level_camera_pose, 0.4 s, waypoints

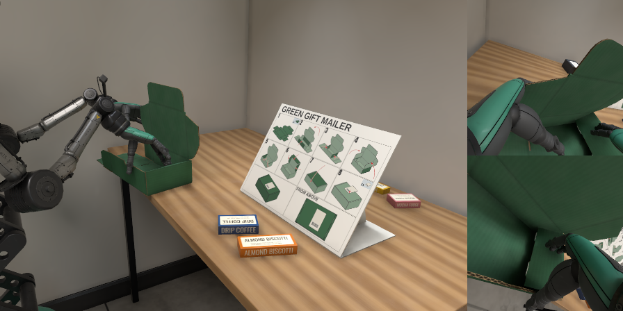R -264 417 1103, 20 94 -26, 87 -5 49, 96, tips 15 -13 123, 22 106 124, 6 105 126, -12 107 121, -28 104 102. L -321 333 1310, 58 50 -64, -75 1 -66, 96, tips 15 12 123, 21 -107 124, 4 -106 126, -13 -107 122, -28 -105 102. Base. Camera 1265, 0 32 95, 100 -1 0
R434604526520594474587495549096t500500500i500500500m500500500r500500500l500500500 L420583578558550436425501434096t500500500i500500500m500500500r500500500l500500500 B500500500

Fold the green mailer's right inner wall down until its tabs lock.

R435604523518594471583501555096t500501501i499491502m498495500r500494500l500497502 Li500501500
